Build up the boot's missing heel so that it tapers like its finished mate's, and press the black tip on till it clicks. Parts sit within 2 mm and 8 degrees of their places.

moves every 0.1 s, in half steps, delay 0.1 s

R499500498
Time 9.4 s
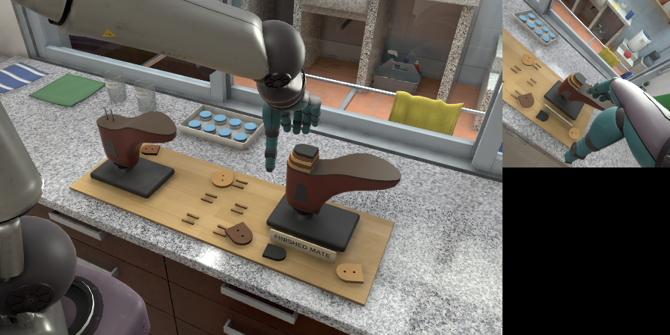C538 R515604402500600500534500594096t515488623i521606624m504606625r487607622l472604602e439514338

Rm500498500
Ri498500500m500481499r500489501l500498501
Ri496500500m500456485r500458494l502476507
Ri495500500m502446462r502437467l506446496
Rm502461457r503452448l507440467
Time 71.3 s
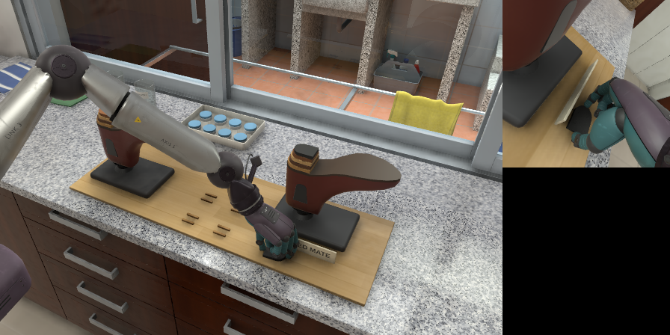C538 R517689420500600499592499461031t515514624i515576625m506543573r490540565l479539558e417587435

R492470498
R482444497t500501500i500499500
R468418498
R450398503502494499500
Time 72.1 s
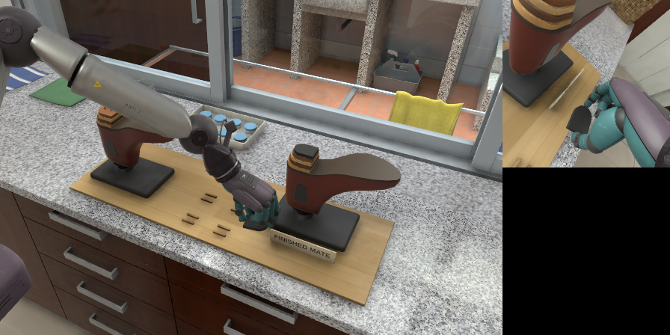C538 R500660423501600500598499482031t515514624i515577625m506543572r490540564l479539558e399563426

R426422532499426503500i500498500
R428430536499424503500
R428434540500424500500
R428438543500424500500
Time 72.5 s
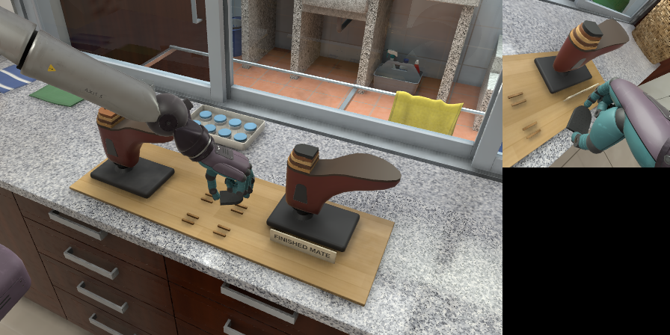C538 R489650429500600499598500520031t515514624i515576625m506543572r490540564l479539558e392548403

R427442546500424500500
R427446550501424502500
R425450554501424502500t500501500
R426454558501424502500
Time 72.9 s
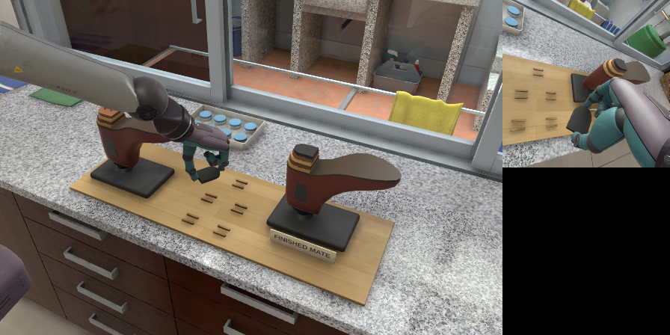C538 R475640438501600499576500565031t515514624i515576625m506543572r490540564l479539558e388543387

R425460561501424502500
R426464563504424502500t500502500
R426468563502422503500
R427470564502422503500
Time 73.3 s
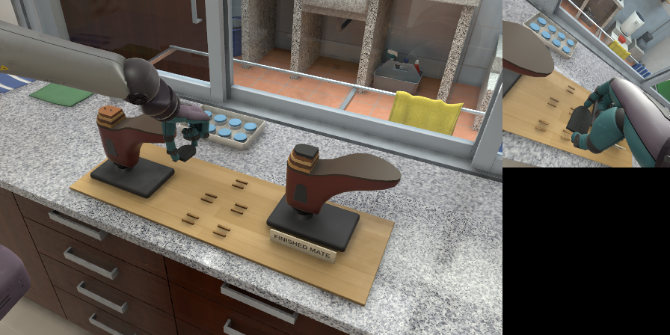C538 R464634448501600499545500590031t515514624i515576625m506543572r490540564l479539558e386543382

R426474567502424503500
R427478569502424503500
R428480571501424502500
R428484571501424502500e536514527
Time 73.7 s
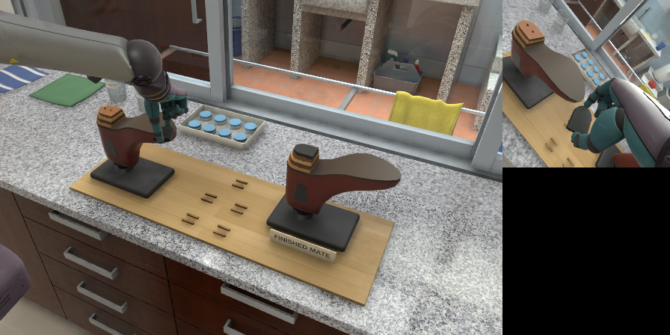C538 R450630461501600500494500600031t515514624i515576625m506543572r490540564l479539558e389544383

R428486571501424502500
R428490573501424502500
R428492573501424502500
R430496572501424502500
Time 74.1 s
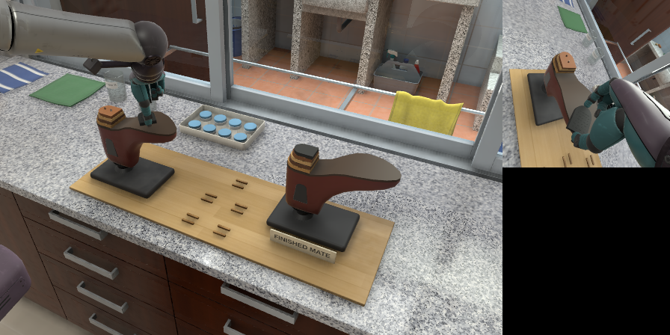C538 R437628474501600500451500587031t515514624i515576625m506543572r490540564l479539558e396547389

R431498574501426502500
R428500578501426502500
R419504586500428500500
R417506590500440500500
